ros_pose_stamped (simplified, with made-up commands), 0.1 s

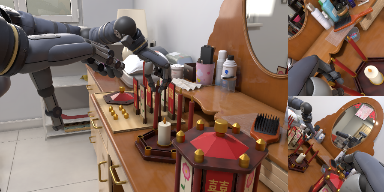R 401 -330 322, 34 37 -86, 58 64 50, 96, tips 15 -12 123, 21 106 124, 4 106 125, -13 107 122, -28 104 102. L 577 135 184, 2 1 -100, -99 15 -2, 6, tips 15 -36 124, 24 -56 125, 6 -58 126, -10 -43 56, -22 -42 51. Base. Camera 464 -749 462, 7 94 -32, 100 -7 1
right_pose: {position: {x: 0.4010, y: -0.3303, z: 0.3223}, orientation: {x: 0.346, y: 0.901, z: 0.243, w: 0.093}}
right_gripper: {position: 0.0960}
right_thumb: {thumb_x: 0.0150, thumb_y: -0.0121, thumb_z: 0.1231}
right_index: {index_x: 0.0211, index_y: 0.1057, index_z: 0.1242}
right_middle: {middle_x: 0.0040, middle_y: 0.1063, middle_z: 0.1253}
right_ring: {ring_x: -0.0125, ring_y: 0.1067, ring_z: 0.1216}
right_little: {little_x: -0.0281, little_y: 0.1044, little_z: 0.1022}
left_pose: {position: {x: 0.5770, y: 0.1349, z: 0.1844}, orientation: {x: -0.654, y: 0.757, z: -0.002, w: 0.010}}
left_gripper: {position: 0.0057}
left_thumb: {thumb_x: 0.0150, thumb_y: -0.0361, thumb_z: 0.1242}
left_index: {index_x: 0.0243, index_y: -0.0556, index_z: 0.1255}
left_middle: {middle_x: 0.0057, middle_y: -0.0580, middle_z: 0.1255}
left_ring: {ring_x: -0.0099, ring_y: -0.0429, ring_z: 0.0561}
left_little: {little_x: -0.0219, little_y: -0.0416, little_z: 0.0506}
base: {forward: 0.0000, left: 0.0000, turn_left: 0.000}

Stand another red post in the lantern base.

right_pose: {position: {x: 0.4011, y: -0.3304, z: 0.3221}, orientation: {x: 0.346, y: 0.901, z: 0.243, w: 0.092}}
right_thumb: {thumb_x: 0.0149, thumb_y: -0.0120, thumb_z: 0.1231}
left_pose: {position: {x: 0.5789, y: 0.1346, z: 0.1832}, orientation: {x: -0.653, y: 0.757, z: -0.002, w: 0.010}}
left_gripper: {position: 0.0000}
left_thumb: {thumb_x: 0.0151, thumb_y: -0.0465, thumb_z: 0.1211}
left_index: {index_x: 0.0230, index_y: -0.0510, index_z: 0.1236}
left_middle: {middle_x: 0.0056, middle_y: -0.0508, middle_z: 0.1225}
left_ring: {ring_x: -0.0100, ring_y: -0.0431, ring_z: 0.0561}
left_little: {little_x: -0.0216, little_y: -0.0417, little_z: 0.0505}
